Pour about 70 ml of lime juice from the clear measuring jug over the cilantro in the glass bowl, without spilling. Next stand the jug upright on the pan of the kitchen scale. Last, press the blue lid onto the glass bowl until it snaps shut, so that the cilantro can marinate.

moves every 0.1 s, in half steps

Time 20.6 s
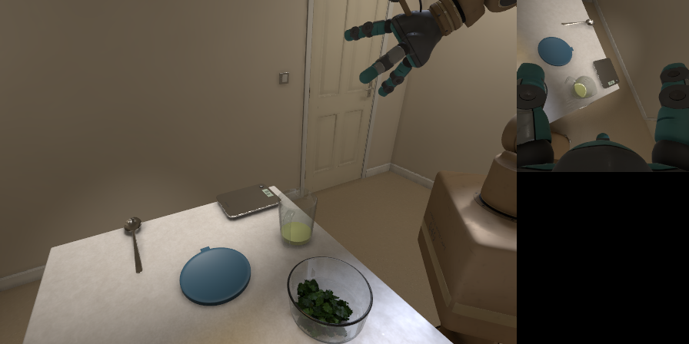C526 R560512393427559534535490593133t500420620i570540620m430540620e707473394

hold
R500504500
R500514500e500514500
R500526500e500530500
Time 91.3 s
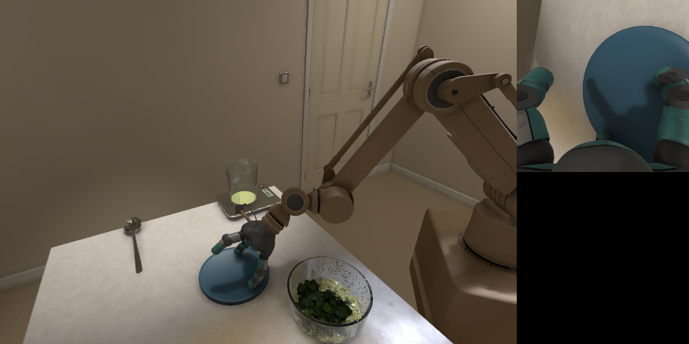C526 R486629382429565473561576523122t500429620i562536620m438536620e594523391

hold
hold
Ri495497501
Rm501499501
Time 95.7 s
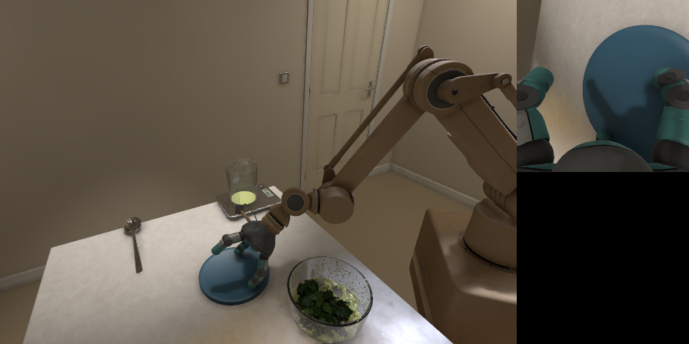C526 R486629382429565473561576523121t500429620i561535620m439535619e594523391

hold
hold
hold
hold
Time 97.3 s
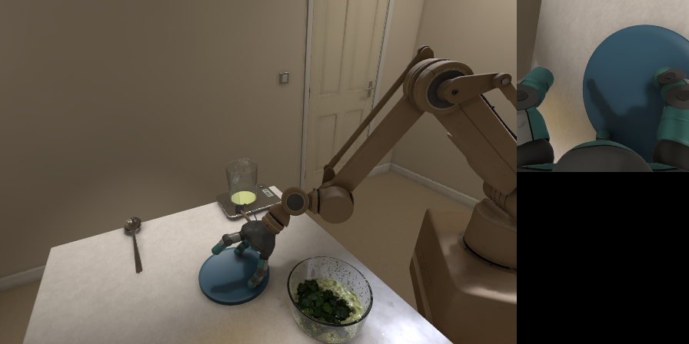C526 R487629382429565473561576523121t500429620i561535620m439535620e594523391

hold
hold
Ri497498500m503498500
hold
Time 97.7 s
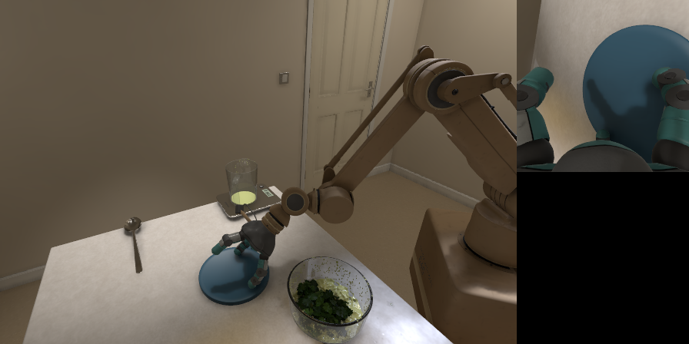C526 R486629382429565473561576523121t500429620i561535619m439535620e594523391

hold
Ri497498501
hold
hold
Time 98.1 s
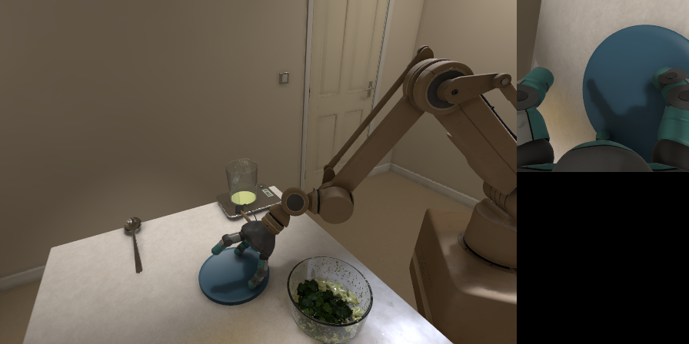C526 R486629382429565473561576523121t500429620i561535619m439536619e594523391

hold
hold
hold
Ri497498502m504498502
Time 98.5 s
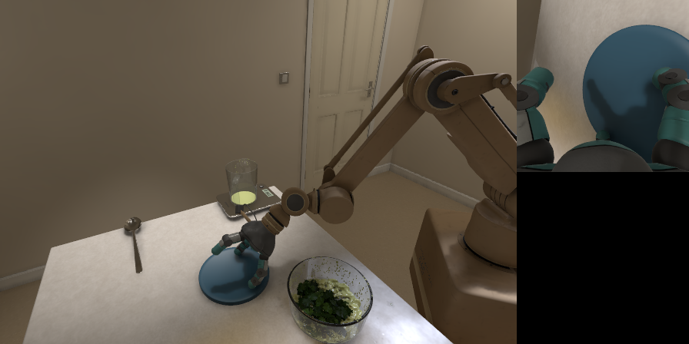C526 R486629382429565473561576523121t500429620i561535619m439535619e594523391

hold
hold
hold
hold
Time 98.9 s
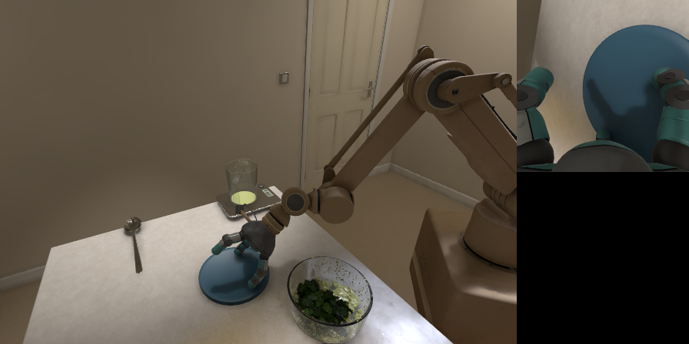C526 R487629382429565473561576523121t500429620i561535620m439535620e594523391

hold
hold
hold
hold
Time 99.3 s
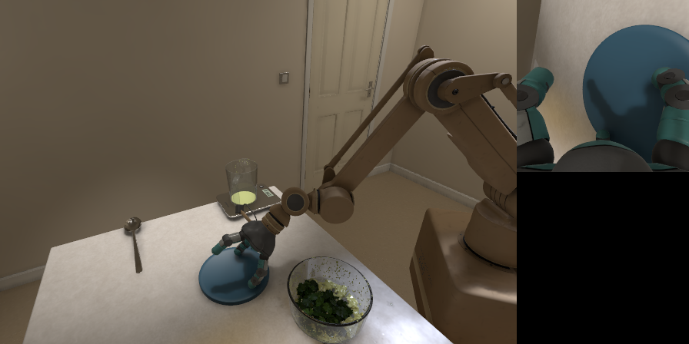C526 R487629382429565473561576523121t500429620i561535620m439535620e594523391

hold
Ri498499500
hold
Rm503498501
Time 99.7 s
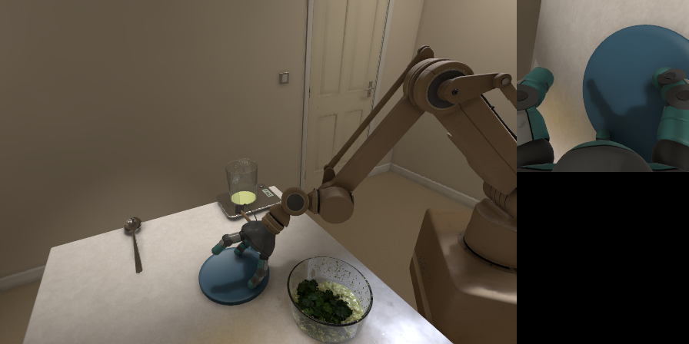C526 R487629382429565473561576523121t500429620i561535620m439535620e594523391

hold
hold
hold
hold
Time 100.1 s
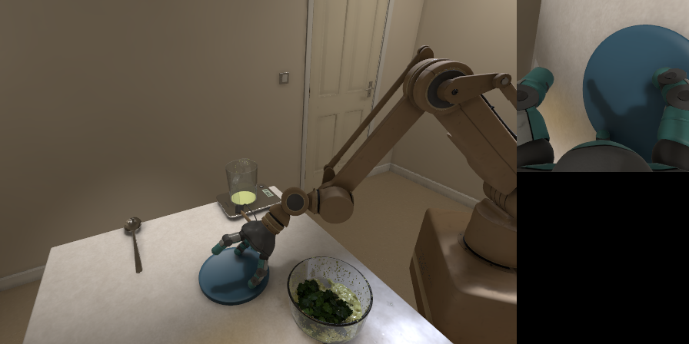C526 R487629382429565473561576523121t500429620i561535619m439535620e594523391

Rm503498500
R496504499t500503500i496498500
R496486501500500500500t500506500i494496500m505497500
R498472514505490497500t500509500i491495500m507496500
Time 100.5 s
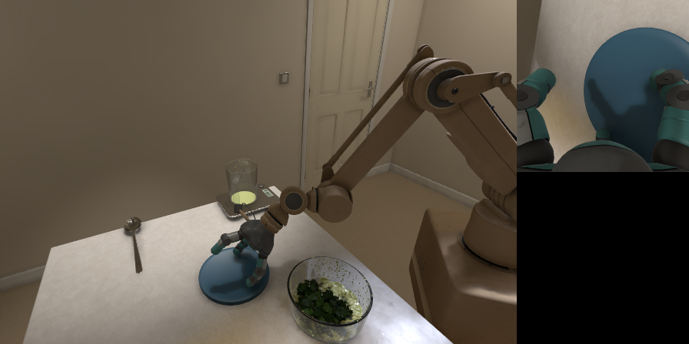C526 R486628382430566473561576524113t500433620i557533619m442533620e595522391

R509468538512472490500t500511500i490494500m509495500
R512478558514458484500t500511500i490494500m510494500
R513488566513448482500t500511500i489494500m510494500
R511492564510442485500t500511500i489494500m510494500
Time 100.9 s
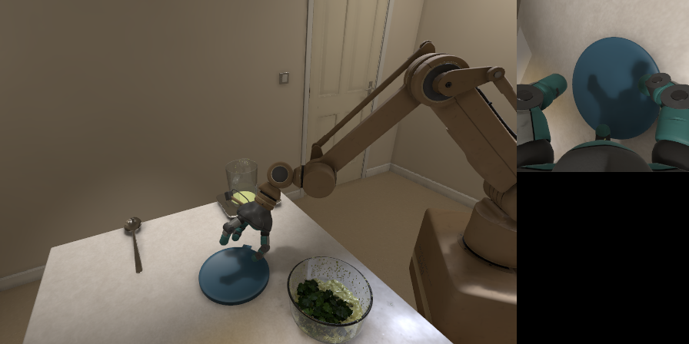C526 R488624394448576460557565550088t500445620i546527619m452528620e598521397

R512494558506438489500t500512500i490494500m510494500
R510496554501440492500t500502500i498499500m502499500
R507498548496444497500t500507498i491495498m509495498
R507498537494452501500t500502500i498499500m502499500
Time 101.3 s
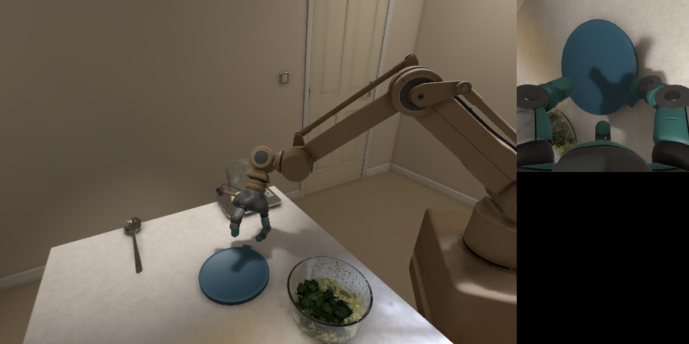C526 R490623404472577443534563570071t500453619i539522619m460523619e593528406

R506498529494462501500t500504500i497498500m504498500
R504498517494476501500t500505499i494497499m506496499
R501500508t500501500i500500501m501500500
R502500502500498500500t500503500i497498500m503498500
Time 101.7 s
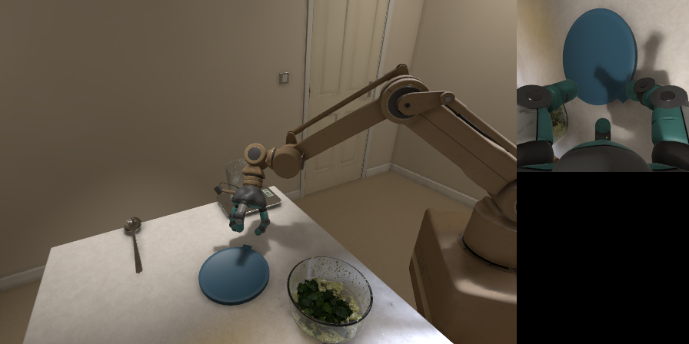C526 R491623408480575437523566572064t500457619i536521619m463521619e590533410

Rt500499501i502501501m499501501
R500498498
hold
hold
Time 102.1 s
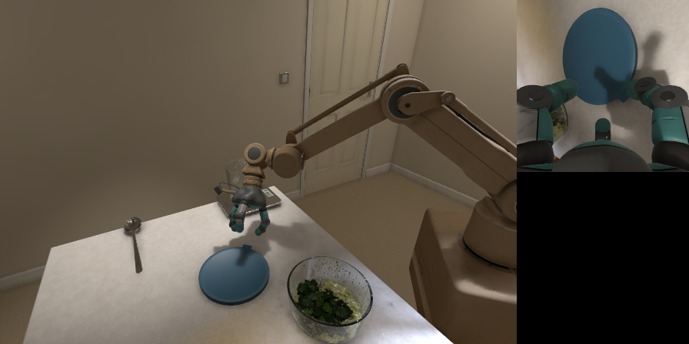C526 R491622408480576438523566572065t500457620i537521620m463521620e590533410

hold
hold
hold
hold
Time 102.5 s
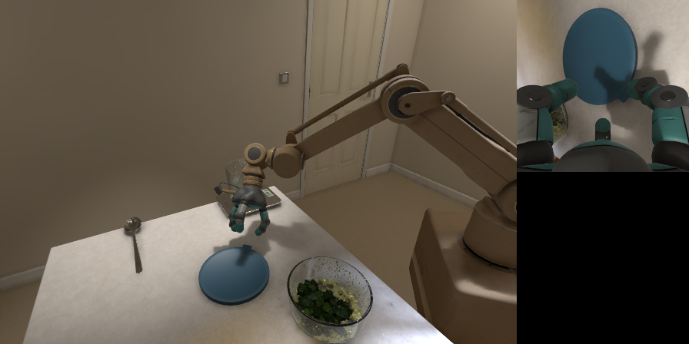C526 R491622408480576438523566572066t500457620i537521620m463522620e590533410

hold
hold
hold
hold
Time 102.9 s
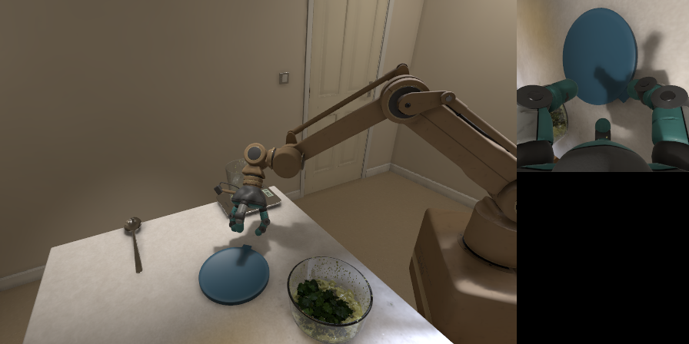C526 R491622408480576438523565572066t500457620i537521620m463522620e590533410

hold
hold
R502518500t500504500i497498500m503498500
R502536500t500506500i495497500m505497500
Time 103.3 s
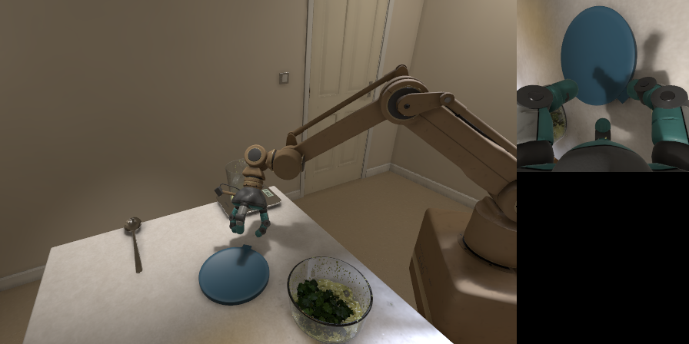C526 R491625408480576438523566572063t500458620i536521620m464521620e590534410

R500546500
R500544500t500506500i495497500m505497500
R502536500t500503499i497498499m504498499
R502528500t500508497i491495496m510494496
